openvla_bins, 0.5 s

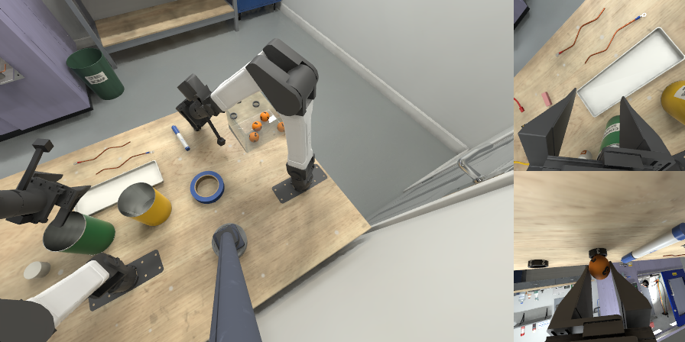R -237 -187 763, -61 -8 79, -57 74 -36, 34. L -513 31 539, -16 3 99, 90 41 13, 75. Camera 625, 0 -46 -89

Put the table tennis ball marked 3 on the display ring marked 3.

128 129 129 128 129 129 197 128 128 128 128 128 128 255
